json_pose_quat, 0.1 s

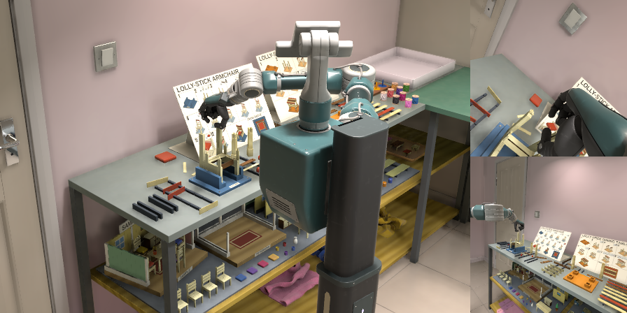R 616 -119 192, 20 3 -98, 95 25 20, 10, tips 18 29 106, 18 64 108, 7 43 74, -10 40 66, -21 39 60. Base. Camera -986 1060 1037, 71 -56 -43, -62 -78 1
{"arm": {"position": [0.616, -0.119, 0.192], "rotation": [0.070, 0.609, 0.787, 0.073], "gripper": 0.010, "thumb": [0.018, 0.029, 0.106], "index": [0.018, 0.064, 0.108], "middle": [0.007, 0.043, 0.074], "ring": [-0.010, 0.040, 0.066], "little": [-0.021, 0.039, 0.060]}, "base": [0.000, 0.000, 0.000]}

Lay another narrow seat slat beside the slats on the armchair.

{"arm": {"thumb": [0.018, 0.029, 0.107], "index": [0.018, 0.065, 0.108], "little": [-0.021, 0.039, 0.059]}, "base": [0.000, -0.044, 0.070]}
